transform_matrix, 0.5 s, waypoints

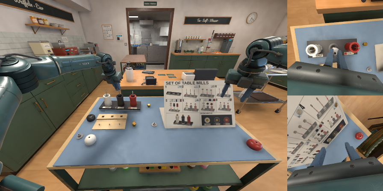R 578 -303 1079, 16 -6 -98, -37 -93 0, 62. L 647 314 1029, 38 -4 -93, -10 -100 0, 13. Base. Camera 118 19 1311, 84 18 -51, 21 -98 0
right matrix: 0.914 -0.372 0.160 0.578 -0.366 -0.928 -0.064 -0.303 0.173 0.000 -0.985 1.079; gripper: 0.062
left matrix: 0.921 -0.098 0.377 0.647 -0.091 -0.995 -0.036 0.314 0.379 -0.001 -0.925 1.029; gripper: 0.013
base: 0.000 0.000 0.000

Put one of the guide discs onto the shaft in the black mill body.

right matrix: 0.914 -0.371 0.161 0.578 -0.366 -0.928 -0.064 -0.303 0.173 0.000 -0.985 1.079
left matrix: 0.922 -0.097 0.375 0.657 -0.088 -0.995 -0.041 0.313 0.377 0.005 -0.926 1.019; gripper: 0.000
base: 0.000 0.000 0.001
